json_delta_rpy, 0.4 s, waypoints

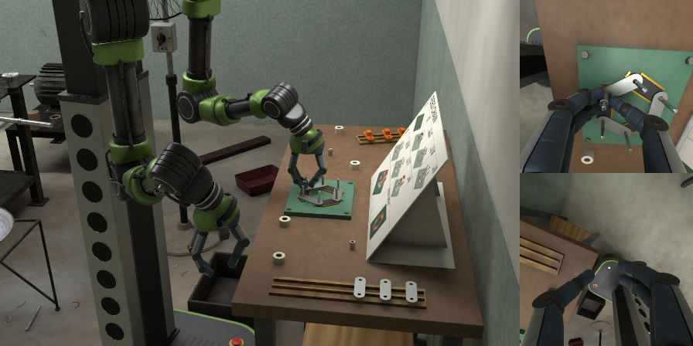R 360 -386 97, 0 0 -100, -77 -64 0, 33, tips 0 -26 145, 12 24 146, -12 24 146. L 390 116 42, 0 -1 -100, 99 13 0, 5, tips 0 13 145, 12 -11 147, -12 -9 147. Base. Camera 825 -1350 820, -32 84 -44, 94 35 -3

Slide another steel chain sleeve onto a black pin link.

{"right": {"position": {"x": -0.2, "y": -0.1, "z": 0.1}, "thumb": {"thumb_x": 0.0, "thumb_y": 0.5, "thumb_z": -0.1}, "index": {"index_x": 0.0, "index_y": 0.1, "index_z": -0.1}, "middle": {"middle_x": 0.0, "middle_y": -0.2, "middle_z": -0.1}}, "left": {"position": {"x": 0.2, "y": 0.2, "z": 4.1}, "grip": 0.12, "thumb": {"thumb_x": 0.0, "thumb_y": 3.5, "thumb_z": 0.1}, "index": {"index_x": 0.0, "index_y": -6.1, "index_z": 0.0}, "middle": {"middle_x": 0.0, "middle_y": -7.4, "middle_z": 0.0}}}
